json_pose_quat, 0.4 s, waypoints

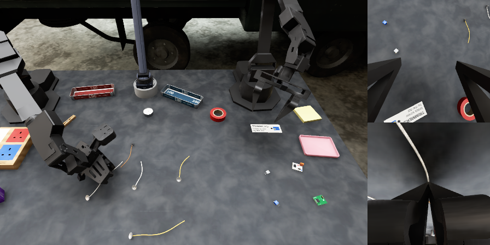R 391 -87 15, -34 37 -86, -74 -67 0, 0. L 346 376 176, 41 -41 -82, -52 -84 16, 66. Camera 774 111 614, -68 5 -73, 7 100 0
{"right": {"position": [0.391, -0.087, 0.015], "rotation": [0.106, -0.883, 0.390, 0.240], "gripper": 0.000}, "left": {"position": [0.346, 0.376, 0.176], "rotation": [0.154, 0.924, -0.237, 0.260], "gripper": 0.066}}

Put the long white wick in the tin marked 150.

{"right": {"position": [0.392, -0.087, 0.045], "rotation": [0.103, -0.882, 0.391, 0.241]}, "left": {"rotation": [0.154, 0.923, -0.236, 0.260]}}
